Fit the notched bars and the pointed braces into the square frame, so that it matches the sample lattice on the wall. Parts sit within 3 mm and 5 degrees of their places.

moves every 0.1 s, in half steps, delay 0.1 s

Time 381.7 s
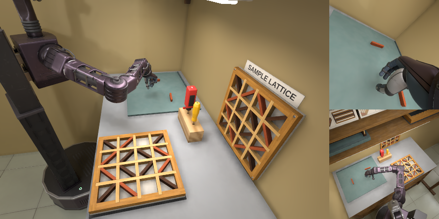C537 R487632485500600499544501590019t512524604i520555605m505555605r492533555l482533550e459588397

R512500616502454500500
R510500618502456500500
R510504618500456498500
R512506614500456498500
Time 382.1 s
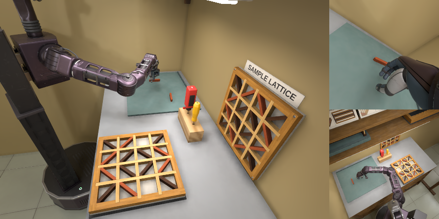C537 R490632508500600500514500599019t512524604i520555605m505555605r492533555l482533550e465595420

R512508604500458498500
R508510590502464498500
R506512570502474498500
R504512544500484498500
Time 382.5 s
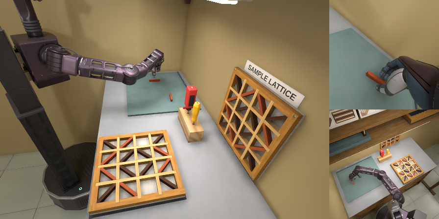C537 R492634528500600500487500599019t512524604i520555605m505555605r492533555l482533550e463595447

R502512522500492498500
R500508508500496498500
hold
hold
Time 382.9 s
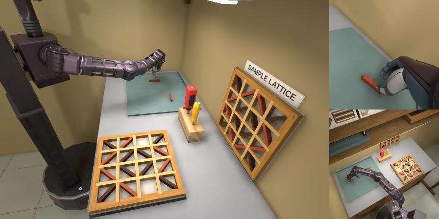C537 R493636533500600500481500598019t512524604i520555605m505555605r492533555l482533550e460594457

hold
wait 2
R496498496
hold
hold
